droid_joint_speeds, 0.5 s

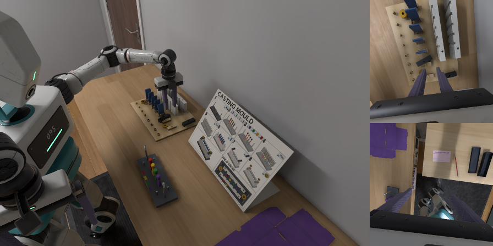R joints 144 62 -101 109 -52 115 -71, 320 -300 314, 0 0 -100, -82 -57 0, 128. L joints 100 67 -91 87 -86 98 -38, 473 430 115, 0 -1 -100, 85 52 0, 34. Torso joints 330. Base. Camera 599 -490 822, -4 74 -67, 100 6 0

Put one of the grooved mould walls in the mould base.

[0.00, 0.00, 0.00, 0.00, 0.00, 0.00, 0.00, 0.00, -0.06, 0.06, 0.01, -0.42, -0.09, -0.02, -0.41, 0.72, 0.000, 0.000, 0.000, 0.000]
